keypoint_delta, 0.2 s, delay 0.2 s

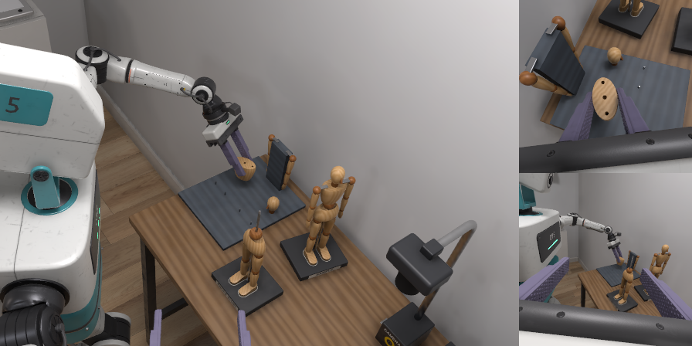R -1 902 498, -7 21 98, 100 3 7, 128. L 94 1238 1182, 51 82 -27, -47 0 -89, 40. Base. Camera 1346, 8 73 68, 99 -11 0

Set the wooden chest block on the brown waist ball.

R500500500 L509427428489499496495499482 B500500500
